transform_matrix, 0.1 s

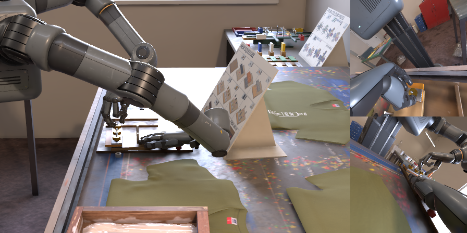R 480 -103 -24, -17 26 -95, -54 78 32, 28, tips 58 103 74, 33 143 96, 6 153 101, -22 144 97. L 376 66 68, -1 0 -100, 93 37 -1, 25, tips 17 -26 124, 25 -68 125, 6 -67 124, -13 -40 66. Base. Camera -84 -1615 657, 35 88 -32, 93 -37 0
right matrix: -0.826 -0.537 -0.175 0.480 -0.564 0.782 0.264 -0.103 -0.005 0.316 -0.949 -0.024; gripper: 0.028; thumb: 0.058 0.103 0.074; index: 0.033 0.143 0.096; middle: 0.006 0.153 0.101; ring: -0.022 0.144 0.097
left matrix: -0.365 0.931 -0.008 0.376 0.931 0.365 -0.004 0.066 -0.001 -0.009 -1.000 0.068; gripper: 0.025; thumb: 0.017 -0.026 0.124; index: 0.025 -0.068 0.125; middle: 0.006 -0.067 0.124; ring: -0.013 -0.040 0.066
base: 0.000 0.000 0.000

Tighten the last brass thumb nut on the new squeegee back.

right matrix: -0.826 -0.537 -0.174 0.480 -0.564 0.783 0.261 -0.103 -0.004 0.314 -0.950 -0.024; thumb: 0.059 0.103 0.074; middle: 0.006 0.151 0.103
left matrix: -0.364 0.931 -0.008 0.376 0.931 0.364 -0.005 0.066 -0.002 -0.009 -1.000 0.066; gripper: 0.021; thumb: 0.017 -0.030 0.124; index: 0.025 -0.064 0.125; middle: 0.006 -0.065 0.125
